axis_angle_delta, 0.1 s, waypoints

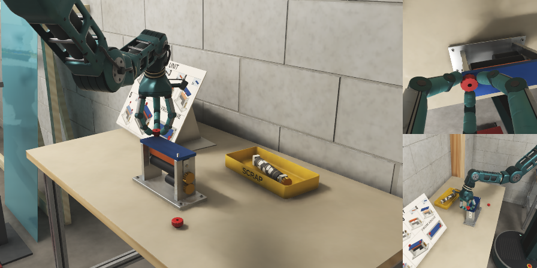R 582 165 152, -14 -11 -98, -77 -61 17, 26, tips 0 -22 152, 18 10 152, -18 11 152. Base. Camera -306 -620 552, 77 55 -33, 58 -82 0

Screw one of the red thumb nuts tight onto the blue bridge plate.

position: -0.1 0.0 0.1; rotation: 0.00 0.01 1.00 52.2; gripper: 3.2; thumb: 0.0 -0.3 0.0; index: 0.3 0.2 0.0; middle: -0.3 0.2 0.0
base: 0.0 0.0 0.0
